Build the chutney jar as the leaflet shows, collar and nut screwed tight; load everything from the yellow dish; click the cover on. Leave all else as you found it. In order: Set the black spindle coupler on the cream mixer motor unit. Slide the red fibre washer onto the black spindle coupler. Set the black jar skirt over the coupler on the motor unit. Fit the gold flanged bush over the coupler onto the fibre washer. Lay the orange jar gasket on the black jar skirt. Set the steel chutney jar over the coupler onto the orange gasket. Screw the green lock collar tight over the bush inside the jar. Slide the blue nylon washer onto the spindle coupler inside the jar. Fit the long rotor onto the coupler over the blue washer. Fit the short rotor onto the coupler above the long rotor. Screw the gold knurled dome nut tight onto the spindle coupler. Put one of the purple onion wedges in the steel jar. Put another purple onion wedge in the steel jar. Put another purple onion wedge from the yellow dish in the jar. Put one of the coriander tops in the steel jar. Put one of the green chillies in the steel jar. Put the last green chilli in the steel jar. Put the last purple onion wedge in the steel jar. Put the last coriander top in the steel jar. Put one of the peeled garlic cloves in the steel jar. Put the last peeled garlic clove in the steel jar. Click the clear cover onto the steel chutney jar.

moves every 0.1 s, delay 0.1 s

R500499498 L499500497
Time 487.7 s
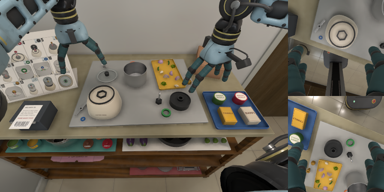C548 R552574336500600500408500461112t519434631i519566631m481566631r481434631e609523286 L450568350500600500592500539112t519566631i519434631m481434631r481566631e441530276 E477548

R500497498 L500498497e502500500
R500491498e499491501 L500492497e501493500
R499483499e499482501 L499483497e501484500
R499474498e499474501 L499474497e504477501
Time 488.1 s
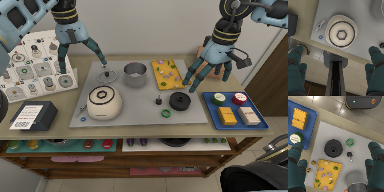C548 R552574336500600500408500461112t519434631i519566631m481566631r481434631e609523285 L450567350500600500592500539112t519566631i519434631m481434631r481566631e441530276 E477548

R499466498e498468500 L499466497e511474501
R500463498e498466500 L500464497e513472501
R500464498e498466500 L499465497e510471501
R500466498e499467501 L500466497e506470501
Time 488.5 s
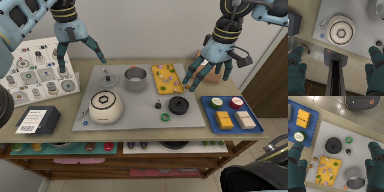C548 R552573336500600500408500461112t519434631i519566631m481566631r481434631e609523285 L450566350500600500592500539112t519566631i519434631m481434631r481566631e444531276 E477548

R499467499e499468501 L499468497e503470500
R499468499e499468501 L499469497e500470500
R499471498e500470501 L499472497e494469500
R500477498e500473501 L499477497e488470499
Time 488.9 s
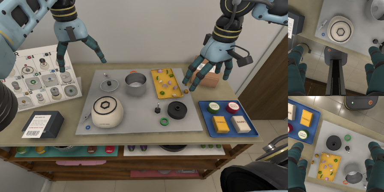C548 R552573336500600500408500461112t519434631i519566631m481566631r481434631e609523285 L450566350500600500592500539112t519566631i519434631m481434631r481566631e444531276 E477548

R500485498 Le491479498
hold
L499497496
hold
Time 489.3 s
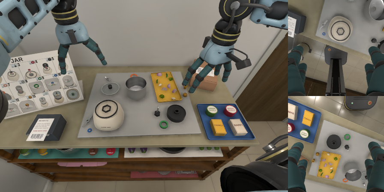C548 R552575336500600500408500461112t519434631i519566631m481566631r481434631e610523286 L450568350500600500592500539112t519566631i519434631m481434631r481566631e441530276 E477548

hold
hold
hold
B502501500
B508506500
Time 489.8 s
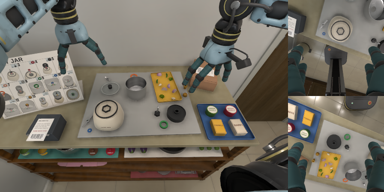C548 R552574336500600500408500461112t519434631i519566631m481566631r481434631e609523286 L450568350500600500592500539112t519566631i519434631m481434631r481566631e441530276 E477548

B517514500
B527522501
B536528501
B543533501
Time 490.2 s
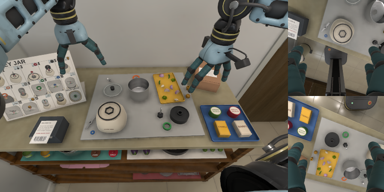C547 R551574336500600500408500461112t519434631i519566631m481566631r481434631e604523288 L449567350499600500592500539112t519566631i519434631m481434631r481566631e436530278 E477548

B547537501
B550540501
B550540501
B549539501
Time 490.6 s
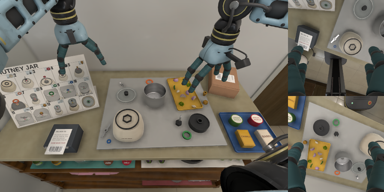C548 R551574336500600500408500461112t519434631i519566631m481566631r481434631e606523287 L450568350500600500592500539112t519566631i519434631m481434631r481566631e438530277 E477548

R500499497 B546536501
B541532501
B534527501
B525520501
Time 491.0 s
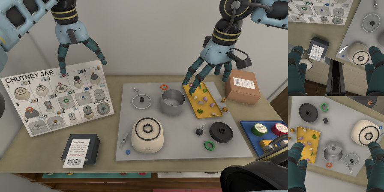C548 R552574335500600500408500461112t519434631i519566631m481566631r481434631e609524286 L450568350500600500592500539112t519566631i519434631m481434631r481566631e440530276 E477548

B516513500
hold
hold
hold
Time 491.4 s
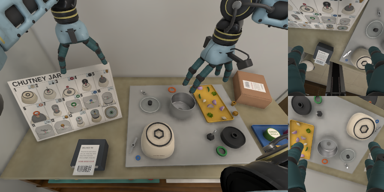C548 R552574335500600500408500461112t519434631i519566631m481566631r481434631e611524284 L451568350500600500592500539112t519566631i519434631m481434631r481566631e442529275 E477548

hold
hold
hold
hold
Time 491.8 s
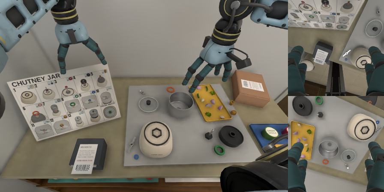C548 R551574336500600500408500461112t519434631i519566631m481566631r481434631e609523286 L450568350500600500592500539112t519566631i519434631m481434631r481566631e440530276 E477548

hold
hold
hold
hold
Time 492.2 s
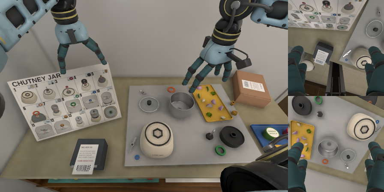C548 R552574336500600500408500461112t519434631i519566631m481566631r481434631e609523285 L450568350500600500592500539112t519566631i519434631m481434631r481566631e441530276 E477548

hold
hold
L499500497
E498500
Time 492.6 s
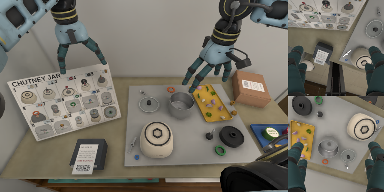C548 R552574336500600500408500461112t519434631i519566631m481566631r481434631e609523285 L450568350500600500592500539112t519566631i519434631m481434631r481566631e441530275 E477548

E481502
E453506
E425509
E414510
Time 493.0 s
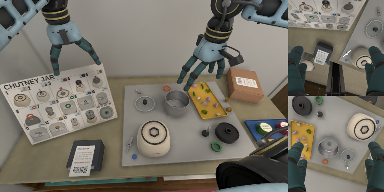C548 R540574341500600500413500451112t519434631i519566631m481566631r481434631e603523297 L437567344500600500587500549112t519566631i519434631m481434631r481566631e436530269 E471548

E427509
E455505
hold
hold
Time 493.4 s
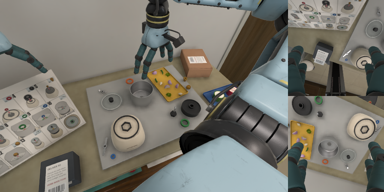C550 R507573347500600500430500429112t519434631i519566631m481566631r481434631e580522323 L407567321500600500570500572112t519566631i519434631m481434631r481566631e428529249 E454550

hold
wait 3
R500500498
R499503497500498500500e498503503
R496509496499494500500e497510508
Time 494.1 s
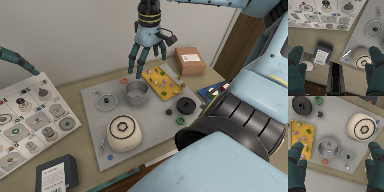C550 R505573347500600500431500428112t519434631i519566631m481566631r481434631e578523325 L406567320500600500569500572112t519566631i519434631m481434631r481566631e428529248 E454550

R494518494498489500500e496522514
R492526493498485501500e496532517
R494534493497483502500e498546518
R498539494497483503500e503554514
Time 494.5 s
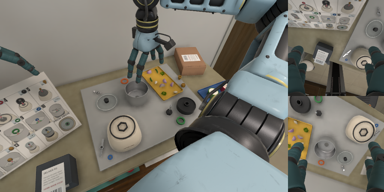C550 R503579346500600498440498420112t519434631i519566631m481566631r481434631e577531329 L406567320500600500569500572112t519566631i519434631m481434631r481566631e428529248 E454550

R507541497498485504500e510560506
R517541501500489504500e517560496
R527539505e523555485 Le500501501
R536535507502498500500e525544479
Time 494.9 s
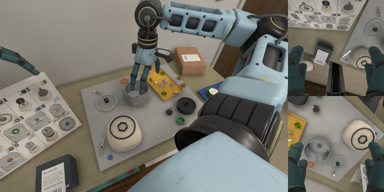C550 R505592346497600495454494412112t519434631i519566631m481566631r481434631e582550329 L406567320500600500569500573112t519566631i519434631m481434631r481566631e428529248 E454550

R542530509503502498500e525535474
R542523509504504496500e524523474
R536516507504504496500e519514478
R524509504
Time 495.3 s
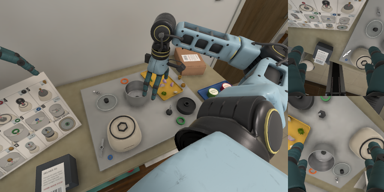C550 R517602349497600498453497412112t519434631i519566631m481566631r481434631e589560321 L406567320500600500569500573112t519566631i519434631m481434631r481566631e428529248 E454550

R513504501
hold
R501500499501500499500
hold
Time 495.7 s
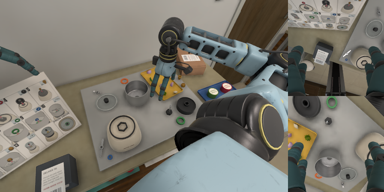C550 R521603350499600499451499413112t519434631i519566631m481566631r481434631e591561319 L406567320500600500569500572112t519566631i519434631m481434631r481566631e428529248 E454550

hold
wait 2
R500499498
R500498497
hold
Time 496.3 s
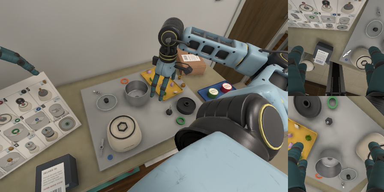C550 R521603350500600500452500413112t519434631i519566631m481566631r481434631e591561319 L406567320500600500569500572112t519566631i519434631m481434631r481566631e428529248 E454550

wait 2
R501499498
R502499498
R503500498500499500500
R504502499e500507498
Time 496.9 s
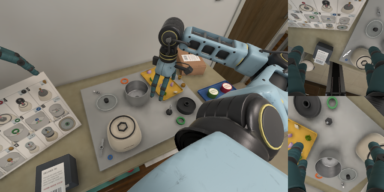C550 R522603350500600500452500413112t519434631i519566631m481566631r481434631e591561319 L406567320500600500569500572112t519566631i519434631m481434631r481566631e428529248 E454550

R505504499500498500500
R505506499500498500500
R505508499500498500500
R505510499500498500500
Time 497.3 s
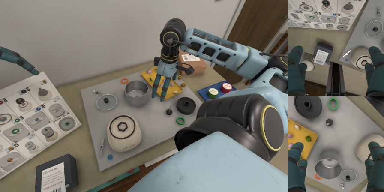C550 R523605350500600500453500412112t519434631i519566631m481566631r481434631e591564318 L406567320500600500569500572112t519566631i519434631m481434631r481566631e428529248 E454550

R506512499500498500500
R506513499501497500500t500506500i500494500m500494500r500506500
R507515499501497500500t500512500i500488500m500488500r500512500
R508516499501497500500t500511500i500489500m500489500r500511500
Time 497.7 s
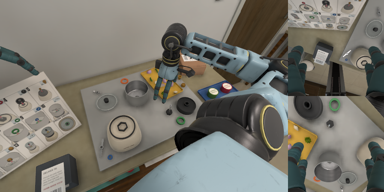C550 R525609350500600500456500410109t519438631i519563631m481563631r481437631e593565315 L406567320500600500569500572112t519566631i519434631m481434631r481566631e428529248 E454550

R508518499500497500500t500511500i500489500m500489500r500511500
R509519499500496500500t500511500i500489500m500489500r500511500e502512491
R509520499500496500500t500511500i500489500m500489500r500511500e502513490
R509520499500496500500t500511500i500489500m500490500r500510500
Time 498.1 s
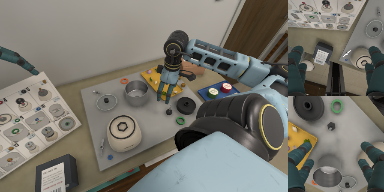C550 R527615350500600500459500409080t519453631i519549632m481549632r481451632e594568312 L406567320500600500569500572112t519566631i519434631m481434631r481566631e428529248 E454550

R509520499500496500500t500511500i500490500m500490500r500510500
R509520499500496500500t500511500i500489500m500489500r500511500
R509520499501496500500t500512500i500489500m500489500r500511500e502509491
R509519499501496500500t500512499i500489499m500489499r500511499e501512490
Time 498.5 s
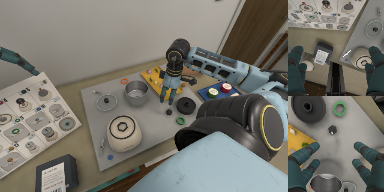C550 R530621351500600499463499407054t519467632i519536632m481537632r481463632e595571309 L406567320500600500569500573112t519566631i519434631m481434631r481566631e428529248 E454550

R508517499i500488499m500488499r500512499e500512491
R508516499500497500500t500506500i500493500m500489500r500511500
R507515499500497500500i500495500m500495500r500505500
R506514500t500500501i500498500
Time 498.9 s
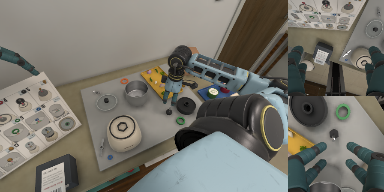C550 R533627351500600500466500406032t519477631i519525631m481524631r481476631e595574306 L406567320500600500569500573112t519566631i519434631m481434631r481566631e428529248 E454550

R505513499500498500500t500505499i500491498m500493498r500507498
R504513499t500501500i500497500m500498500r500502500
R504511499501498500500t500505499i500494499m500494499r500506499
R503510499t500499500i500501501m500501501r500499501e499506497
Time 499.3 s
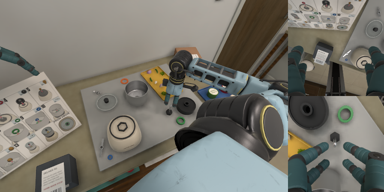C550 R534632351500600499468499405024t519480631i519520630m481520631r481480631e596575305 L406567320500600500569500573112t519566631i519434631m481434631r481566631e428529248 E454550

R502509499e497509497
R501508499e497510497
R501506498e497508498
R501505498
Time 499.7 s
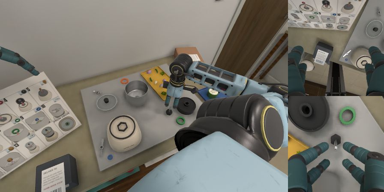C550 R535635351500600500469500405025t519479631i519520631m481520631r481480631e595578304 L406567320500600500569500572112t519566631i519434631m481434631r481566631e428529249 E454550

hold
R500502499
hold
hold
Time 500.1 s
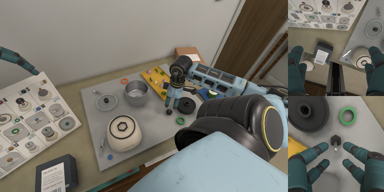C550 R535636351500600500469500405025t519479631i519520631m481521631r481479631e595578303 L406567320500600500569500572112t519566631i519434631m481434631r481566631e428529249 E454550

R500500498
hold
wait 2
R500507499
R499516499
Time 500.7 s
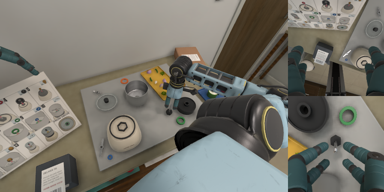C550 R535636351500600500469500405025t519479631i519520631m481521631r481479631e595578303 L406567320500600500569500572112t519566631i519434631m481434631r481566631e428529249 E454550

R499527499
R500534499
R500535499
R501533498
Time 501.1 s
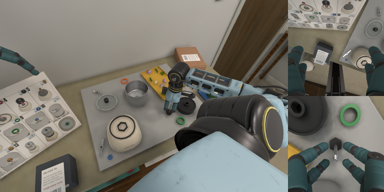C550 R535646351500600500469500405025t519479631i519520631m481521631r481479631e594579304 L406567320500600500569500572112t519566631i519434631m481434631r481566631e428529249 E454550

R500526498
R500519498
R500511499
R500505499500500500500
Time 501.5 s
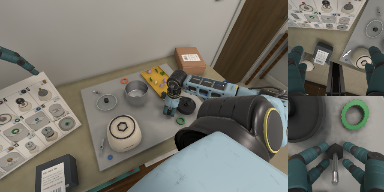C550 R535653351500600500469500405025t519479631i519520631m481521631r481479631e593580305 L406567320500600500569500572112t519566631i519434631m481434631r481566631e428529249 E454550

hold
hold
hold
Rt500505500i500495500m500494500r500506500
hold
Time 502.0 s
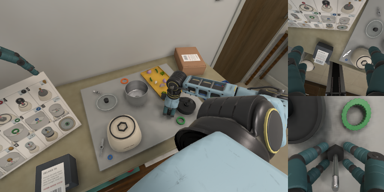C550 R535654351500600500469500405023t519480631i519520631m481520631r481480631e593580305 L406567320500600500569500572112t519566631i519434631m481434631r481566631e428529249 E454550

Rt500505500i500494500m500494500r500506500
Rt500505500i500494500m500494500r500506500
Rt500505500i500494500m500494500r500506500
Rt500505500i500494500m500494500r500506500
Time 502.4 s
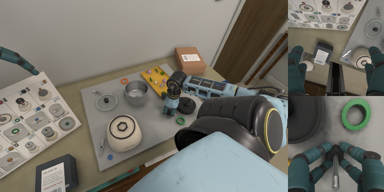C550 R535654351500600500469500405009t519487631i519513631m481512631r481488631e593580305 L406567320500600500569500572112t519566631i519434631m481434631r481566631e428529249 E454550

Rt500505500i500494500m500494500r500506500
Rt500499500i500494500m500500499r500506500
Rt500501500i500495499m500497499r500505499
Rt500505498i500493496m500492496r500508496
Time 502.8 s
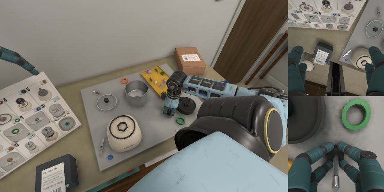C550 R535654352500600500469500405006t519488631i519510632m481511632r481491633e593580305 L406567320500600500569500572112t519566631i519434631m481434631r481566631e428529249 E454550

Rt500509496i500488493m500486494r500512493
Rt500511495i500485492m500483493r500516492
Ri500485493
Rt499508497m500487494
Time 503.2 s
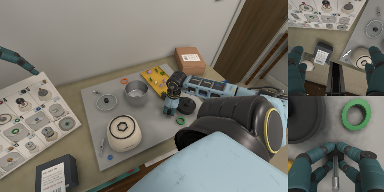C550 R535654351500600500469500405001t519491630i519508631m481507631r481492631e593580305 L406567320500600500569500572112t519566631i519434631m481434631r481566631e428529249 E454550

hold
R500496498
R500492498
R500485499
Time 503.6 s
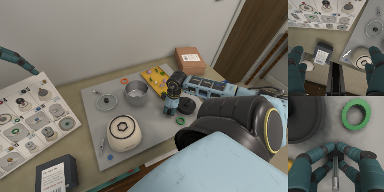C550 R535653351500600500470500405001t519491630i519508631m481507631r481492631e593580305 L406567320500600500569500572112t519566631i519434631m481434631r481566631e428529249 E454550

R501480499
R501479499
R501482498
R500487499
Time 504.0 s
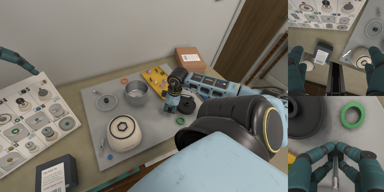C550 R535647351500600500469500405001t519491630i519508631m481507631r481492631e594579304 L406567320500600500569500572112t519566631i519434631m481434631r481566631e428529249 E454550

hold
hold
hold
R500499498
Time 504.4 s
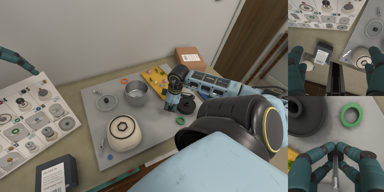C550 R535646351500600500470500405001t519491630i519508631m481507631r481492631e594579304 L406567320500600500569500572112t519566631i519434631m481434631r481566631e428529249 E454550

hold
R499498498
R494493497
R486486495
R469480489500499501500
R452476484501497501500
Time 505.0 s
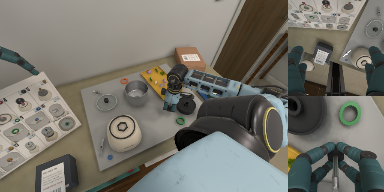C550 R532644351500600500470500405001t519491630i519508631m481507631r481492631e593579306 L406567320500600500569500572112t519566631i519434631m481434631r481566631e428529249 E454550

R437473477501496502500
R429470471500496502500
R428469465500496502500e461491548
R430469461500496502500e453518534
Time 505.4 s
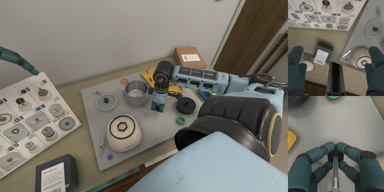C550 R513636344498600501474500404001t519491630i519508631m481507631r481492631e584574321 L406567320500600500569500572112t519566631i519434631m481434631r481566631e428529249 E454550

R432470455501496503500
R433472451501495503500e436545515
R439477451501495503500e437534515
R447484456e443519516
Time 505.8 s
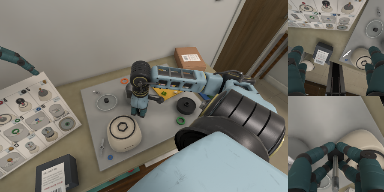C550 R492627331496600501477500403001t519491630i519508631m481507631r481492631e567586327 L406567320500600500569500573112t519566631i519434631m481434631r481566631e428529248 E454550

R461494466500497502500e459507513
R475502476e474500510
R487505486e487498506
R495503493500499501500
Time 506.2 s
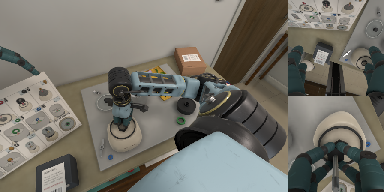C550 R480626321495600502480501402001t519491630i519508631m481507631r481492631e557588331 L406567320500600500569500573112t519566631i519434631m481434631r481566631e429529248 E454550

R498501496
hold
hold
hold
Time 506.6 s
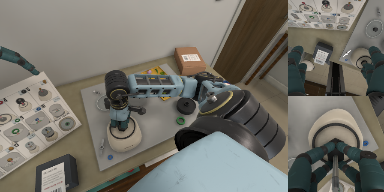C550 R479626320494600502481501402001t519491630i519508631m481507631r481492631e556588331 L406567320500600500569500572112t519566631i519434631m481434631r481566631e428529248 E454550

R499507499500503501500
R499515500500505501500
R499518499
R499517499
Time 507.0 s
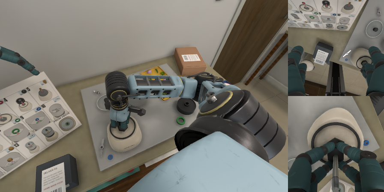C550 R479629320494600502478500402001t519491630i519508631m481507631r481492631e557589330 L406567320500600500569500572112t519566631i519434631m481434631r481566631e428529249 E454550

R500511498i501486493m501487494r501515492
R500506498t499506498i501490496m501490496r501512495
Rt500502499i500497499m500497499r500504498
Rt500499500i500502500m500501500r500499500
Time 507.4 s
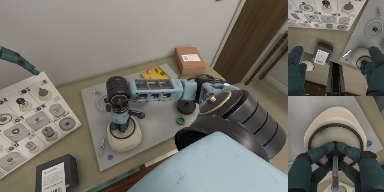C550 R478632320494600502477500403000t519491630i519508630m481507631r481492631e557589330 L406567320500600500569500572112t519566631i519434631m481434631r481566631e428529249 E454550

Rt500497500i500504500m500503500r500497500
Rt500495500i500506500m500505499r500495499
Rt499490501i500511501m500511500r500490500
R501502499t499488502i500512502m500511500r500490500
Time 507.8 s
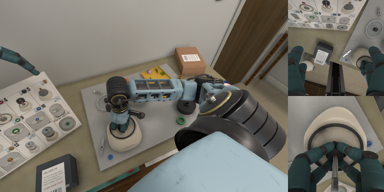C550 R479632320494600502477500403004t519489629i519510629m481511631r481488631e557589330 L406567320500600500569500572112t519566631i519434631m481434631r481566631e428529249 E454550

Rt499488502i500512502m500508500r500492500
Rt500495501i500511502m500502500r500498500
Rt500502500m500499500r500501500
Rt500504500i500511503r500502500
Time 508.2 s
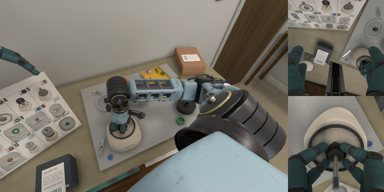C550 R478632320494600502477500403021t518478631i519515629m481520631r481480631e557589330 L406567320500600500569500572112t519566631i519434631m481434631r481566631e428529249 E454550

Ri500506502r500502500
Ri500498500
Ri500495500
Rt500503499i500495499m500496499r500505499
